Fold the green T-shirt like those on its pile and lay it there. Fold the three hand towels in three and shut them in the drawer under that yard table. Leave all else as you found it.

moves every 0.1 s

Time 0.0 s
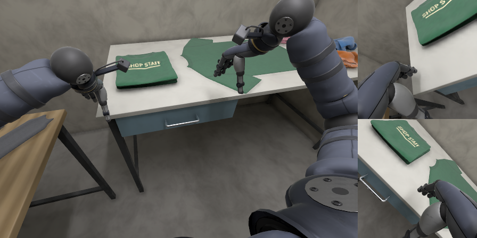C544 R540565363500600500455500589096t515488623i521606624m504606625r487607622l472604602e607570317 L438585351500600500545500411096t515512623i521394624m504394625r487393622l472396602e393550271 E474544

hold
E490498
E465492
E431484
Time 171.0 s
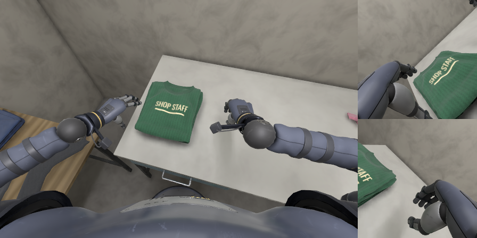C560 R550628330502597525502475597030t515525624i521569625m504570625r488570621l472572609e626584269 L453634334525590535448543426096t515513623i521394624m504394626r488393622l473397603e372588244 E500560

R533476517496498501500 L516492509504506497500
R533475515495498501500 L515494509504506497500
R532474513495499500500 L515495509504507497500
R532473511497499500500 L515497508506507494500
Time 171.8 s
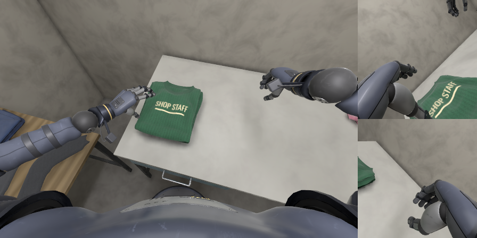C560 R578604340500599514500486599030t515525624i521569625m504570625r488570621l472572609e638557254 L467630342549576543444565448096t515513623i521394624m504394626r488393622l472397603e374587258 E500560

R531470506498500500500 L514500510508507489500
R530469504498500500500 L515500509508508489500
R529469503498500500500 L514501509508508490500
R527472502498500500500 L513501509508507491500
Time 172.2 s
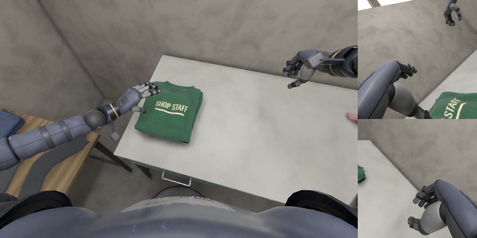C560 R592590342500599511499489599030t515525624i521569625m504570625r488570621l472572609e640550247 L473630347565561545450579464096t515513623i521394624m504394626r488393622l472396603e378589267 E500560

R524475501498500500500 L512501508507506492500
R519480501 L510501506505505494500
R513486500499500500500 L507500505503503496500
R506492500 L504500502
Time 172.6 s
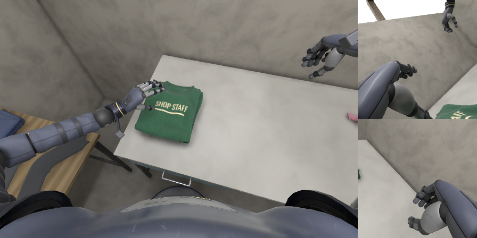C560 R600581342500600509499491600030t515525624i521569625m504570625r488570621l472572609e640547244 L478630350574551544456586474096t515513623i521394624m504394626r488393622l472396603e383592272 E500560

L501501500501500499500
hold
hold
hold
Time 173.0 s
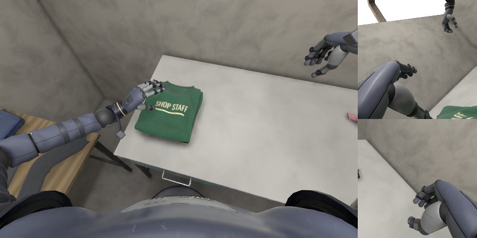C560 R601581342500600509499491600030t515525624i521569625m504570625r488570621l472572609e640547244 L478630350574550545457587475096t515513623i521394624m504394626r488393622l472396603e384593272 E500560

B499500504
B499500511
R500500499 B499500520
R499500500 B499500528
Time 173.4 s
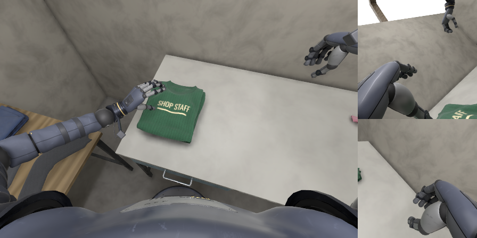C560 R601581342500600509499491600030t515525624i521569625m504570625r488570621l472572609e640547244 L478630350574550545457587475096t515513623i521394624m504394626r488393622l472396603e383593272 E500560

L498500500 B499500535
B499500542
B498500548
R499499500 B497500555
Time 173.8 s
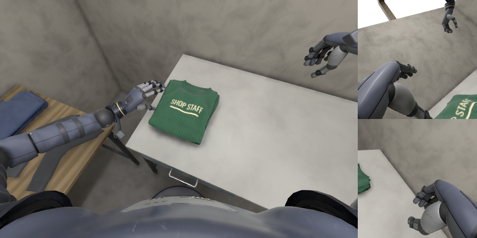C560 R601581342500600509499491600030t515525624i521569625m504570625r488570621l472572609e640547244 L478630350574550545457587475096t515513623i521394624m504394626r488393622l472396603e383593272 E500560

R499499500 B497500560
L499500500 B497500565
B497500569
L499500500 B497500574
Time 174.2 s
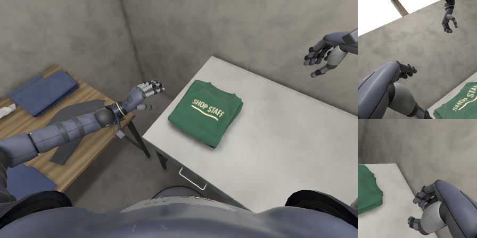C560 R600581342500600509499491600030t515525624i521569625m504570625r488570621l472572609e640547244 L478630350574550545457587475096t515513623i521394624m504394626r488393622l472396603e383593272 E500560

R499500500 B497500577
B497500579
B497500580
B497500582
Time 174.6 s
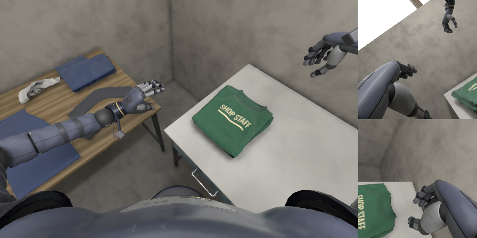C560 R600581342500600509499491600030t515525624i521569625m504570625r488570621l472572609e640547244 L478630350574550545457587475096t515513623i521394624m504394626r488393622l472396603e383593272 E500560

B496500582
B496500581
B497500579
B497500577
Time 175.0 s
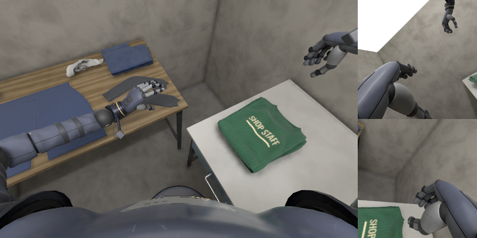C560 R600581343500600509499491600030t515525624i521569625m504570625r488570621l472572609e640548245 L478630350574550545457587475096t515513623i521394624m504394626r488393622l472396603e383593272 E500560

B497500574
B497500570
B497500565
B497500560
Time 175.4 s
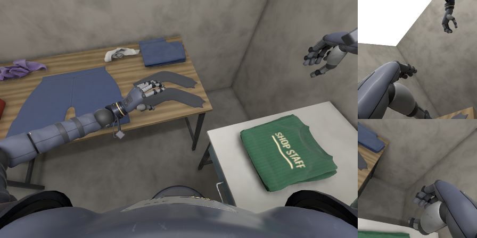C560 R600581342500600509499491600030t515525624i521569625m504570625r488570621l472572609e640548244 L478630350574550545457587475096t515513623i521394624m504394626r488393622l472396603e383593272 E500560

B498500555
R501500499 L501500500 B498500549
B498500542
L501500500 B498500534
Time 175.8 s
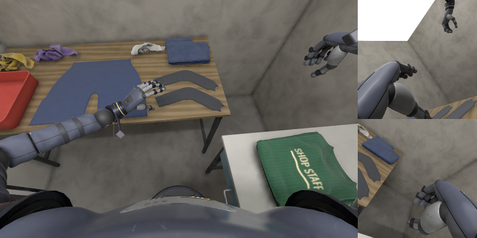C560 R600581342500600509499491600030t515525624i521569625m504570625r488570621l472572609e640547244 L478630350574550545457587475096t515513623i521394624m504394626r488393622l472396603e384593272 E500560

B499500527
R501500499 B499500519
L501500500 B499500512
R502500500 L502500500
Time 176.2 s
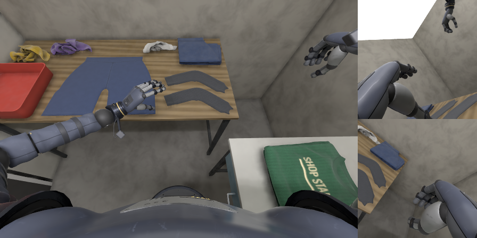C560 R600581342500600509499491600030t515525624i521569625m504570625r488570621l472572609e640547244 L478630350574550545457587475096t515513623i521394624m504394626r488393622l472396603e384593272 E500560

B493500500
B483500499
B471500500
B460500500
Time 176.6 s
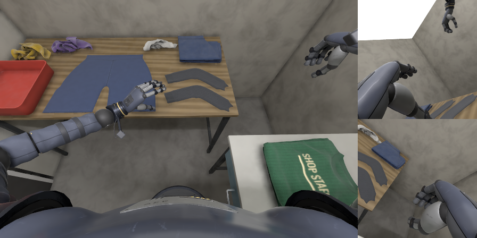C560 R601581342500600508499492600030t515525624i521569625m504570625r488570621l472572609e640547242 L478630349574550544457586474096t515513623i521394624m504394626r488393622l472396603e384593271 E500560

R499497494 L499497496500500500500 B451500500
B445500500
B440500500
B437500500
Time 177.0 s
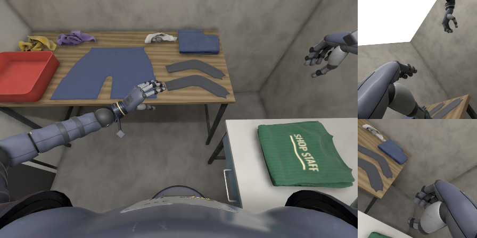C560 R601581342500600509499491600030t515525624i521569625m504570625r488570621l472572609e640547244 L478630350574550544457586474096t515513623i521394624m504394626r488393622l472396603e384593272 E500560

L500500499 B436500500
B438500499
B442500499
B447500499
